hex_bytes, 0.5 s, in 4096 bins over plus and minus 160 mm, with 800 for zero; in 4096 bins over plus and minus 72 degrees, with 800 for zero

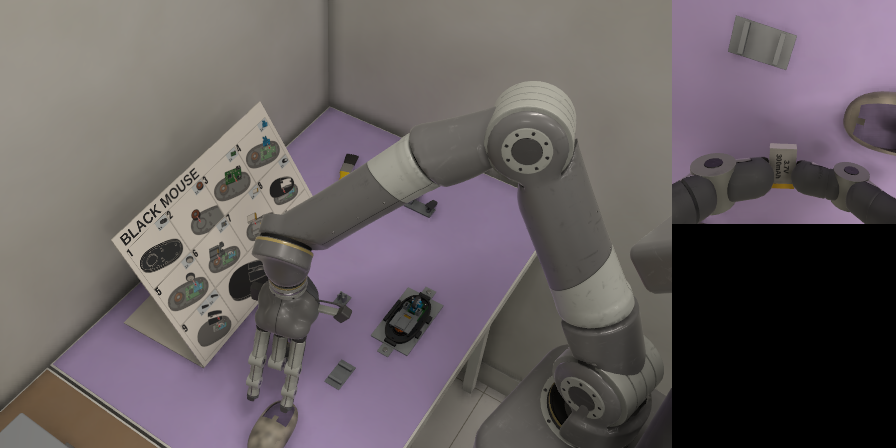R -75 1142 754, -1 100 0, -34 0 -94, 10, tips 0 -19 158, 30 102 174, 0 15 160, -30 100 175. Base. Camera 1220, 0 74 68, 100 0 0

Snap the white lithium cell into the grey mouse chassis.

AB741B80F7FF80ABEEFFF800800800800800800800800800800800800800800800
